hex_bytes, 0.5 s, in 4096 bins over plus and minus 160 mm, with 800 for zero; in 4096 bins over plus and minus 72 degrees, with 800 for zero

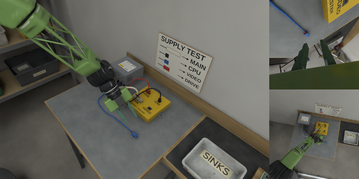R -1 645 478, 54 76 -37, 80 -31 51, 37. Base. Camera 727, 1 69 72, 100 -2 0

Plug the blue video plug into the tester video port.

8507359478D0764642A43800800800
